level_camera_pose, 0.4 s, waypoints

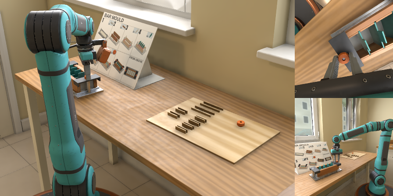R -283 689 1672, 0 100 0, -29 0 96, 28. Camera 1561, -1 43 90, 100 3 0
R429672668500600500471500596028

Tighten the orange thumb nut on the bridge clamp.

R429672668500600500545500589000
